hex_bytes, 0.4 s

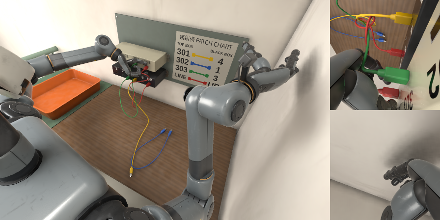R 275 151 396, 23 -26 94, 97 12 -20, 96, tips 17 -13 122, 29 106 123, 6 107 125, -18 107 121. L -85 398 740, 99 5 16, -4 -86 52, 16, tips 18 -24 122, 25 -68 125, 6 -44 75, -13 -40 67. Base. Camera 733, 3 68 73, 100 -5 0

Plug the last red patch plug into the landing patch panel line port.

7FF7FB8068008008000008008008008008008008008008008008008006EB7376557FD805808C687D97AC80D7FF80E801800800800800800800800800804
